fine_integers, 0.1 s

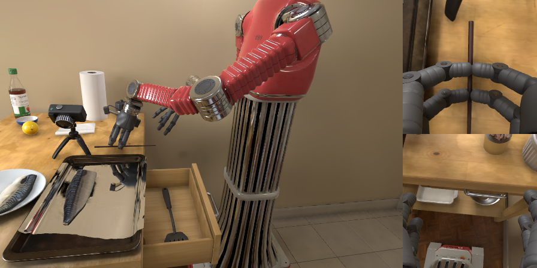R 430 -111 199, 67 7 -74, 12 -99 1, 126, tips 18 -74 147, 18 74 147, -18 74 147, -18 -74 147. L 610 41 171, 43 2 -90, 6 -100 0, 0, tips 18 8 130, 18 -5 130, -18 -8 131, -18 9 131. Camera 483 948 610, -21 -90 -39, -98 20 7
42952,-11080,19928,-28941,-1758,-11153,12610,1842,-7383,14661,1842,7395,14656,-1842,7401,14673,-1842,-7391,14659,60994,4139,17074,-30523,-953,-6870,0,1842,824,13024,1842,-499,13018,-1842,-802,13133,-1842,886,13123

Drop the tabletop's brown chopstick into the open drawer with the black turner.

42932,-11069,19939,-28943,-1758,-11155,12610,1842,-7345,14667,1842,7429,14643,-1842,7416,14679,-1842,-7339,14694,59361,4089,19192,-30518,-959,-6861,39,1842,653,13018,1842,-286,12905,-1842,-378,12923,-1842,458,12911
